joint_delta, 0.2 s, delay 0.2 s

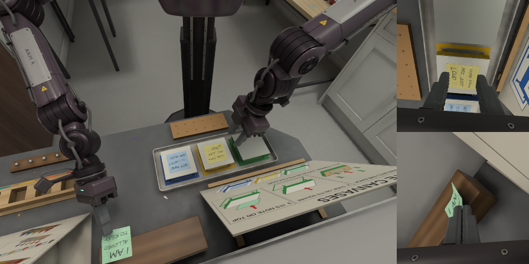R joints 63 50 -93 80 -7 -15 136, 696 -228 898, 78 25 -58, -24 -74 -63, 0. L joints 98 40 -120 110 -49 0 82, 447 103 912, 7 -25 -97, 97 26 0, 36. Torso joints 787. Base. Camera 772 -25 1415, -56 3 -83, 2 100 2

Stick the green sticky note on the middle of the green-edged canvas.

R473518472482642617363500 B500500500
